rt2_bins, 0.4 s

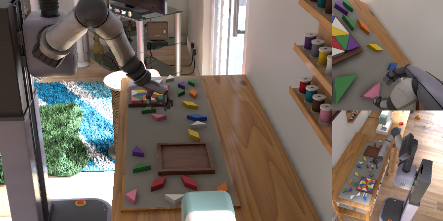R 420 -140 58, 0 0 -100, 100 2 0, 37, tips 13 15 104, 20 64 105, 5 64 105, -8 34 56. Base. Camera 377 -1762 839, 4 90 -44, 100 -5 -1

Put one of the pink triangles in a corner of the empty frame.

0 131 129 128 128 128 71 138 128 128 128 128 128 128 128 128 128 128 128 128 128 128 128
